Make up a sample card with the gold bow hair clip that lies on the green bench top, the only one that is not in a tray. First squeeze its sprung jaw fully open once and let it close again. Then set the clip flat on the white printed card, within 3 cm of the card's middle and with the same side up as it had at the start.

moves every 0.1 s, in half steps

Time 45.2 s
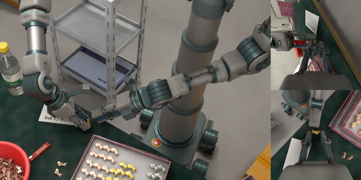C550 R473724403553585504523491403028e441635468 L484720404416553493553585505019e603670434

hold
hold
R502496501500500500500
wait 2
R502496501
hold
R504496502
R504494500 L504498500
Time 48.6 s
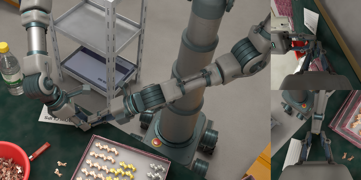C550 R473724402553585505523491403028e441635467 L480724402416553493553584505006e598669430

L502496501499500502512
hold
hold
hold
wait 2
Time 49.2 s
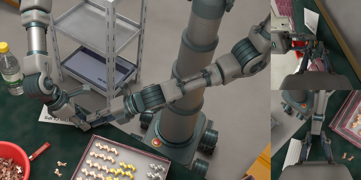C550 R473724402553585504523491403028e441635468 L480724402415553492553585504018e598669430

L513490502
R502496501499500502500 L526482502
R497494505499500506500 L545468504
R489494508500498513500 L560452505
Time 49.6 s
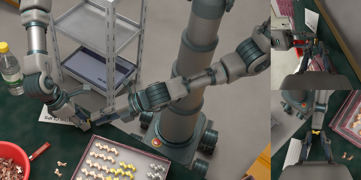C550 R472724403551586504523491403028e440635468 L485720403416553493553585504018e604670433

R472492515498498526500 L560440505e560506523
R457490523497498537500 L553438506e551504519
R437486533497498543500 L537452503e533502514
R422486540497498543500 L521468502e516500508
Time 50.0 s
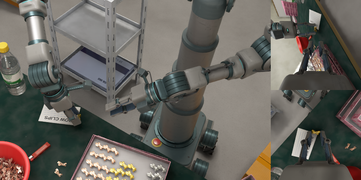C550 R463722408528596503527495404028e436629473 L496709404416553493553585504018e616671438

R420494541497498537500 L511484501e504500502
R429504534497498528500 Le498500499
R457514523499498515500 L502498501
R483518512501500507500
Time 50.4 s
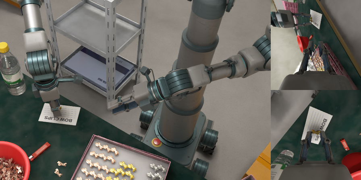C550 R448724415508600502529499404028e433624478 L497707404415553493553585504018e617671439

R500512504 L502496501
hold
hold
hold
hold
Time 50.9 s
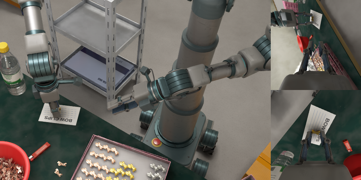C550 R447726415507600502528500404028e434625478 L497707404415553493553585504018e617671439

R500500500503500495500
R500504500504500488500
R501504498502500487500
R503504499504500488500
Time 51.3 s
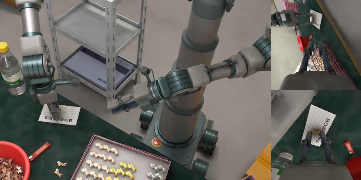C550 R447727415512599504528500404028e434626477 L497707404415553493553585504018e617671439

R502504501
R502502501
R504502502
R504502502
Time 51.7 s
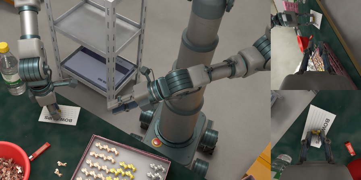C550 R447728415516599505528500404028e435627476 L497707404415553493553585504018e617671439

R502502501
R502496501
R502496501500500500500
hold
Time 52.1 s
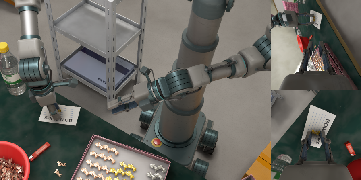C550 R447728415516599505528500404028e435627476 L497707404415553493553585504018e617671439

hold
hold
hold
R502496501500500500513
hold
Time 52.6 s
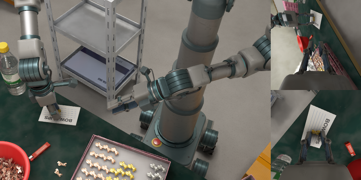C550 R447728415517598505528500404035e435627476 L497707404415553493553585504018e617671439

hold
hold
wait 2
R504488502
R503474504
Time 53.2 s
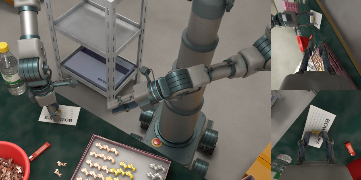C550 R447728415517598505528500404041e434627476 L497707404415553493553585504018e617671439

R503454504
R508436506
R514422512
R522416520
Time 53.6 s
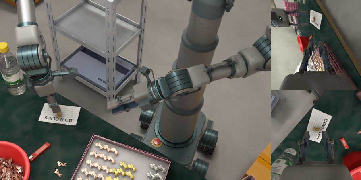C550 R448717416516599505528500404041e431620481 L497707404415553493553585504018e617671439

R528424525
R529438528
R523458520
R516474512
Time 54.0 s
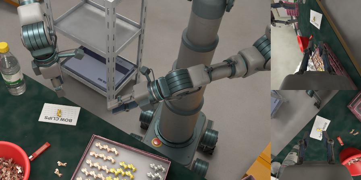C550 R453702421516599505529500404041e429611487 L497707404415553493553585504018e617671438

R510488507
hold
hold
hold
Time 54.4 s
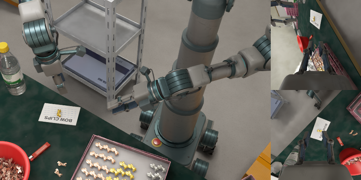C550 R454701422516599505529500404041e428611488 L497707404415553493553585504018e617671438

hold
hold
hold
hold
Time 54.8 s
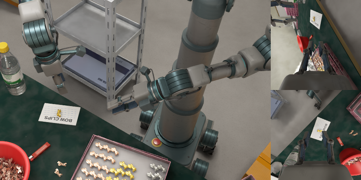C550 R454701422517598505529500404041e428611488 L497707404415553493553585504018e617671439

hold
hold
hold
hold
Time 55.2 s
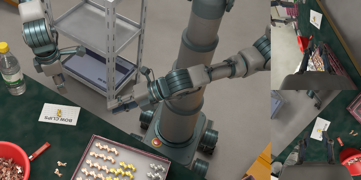C550 R454701422517598505529500404041e428611488 L497707404415553493553585504018e617671439

done
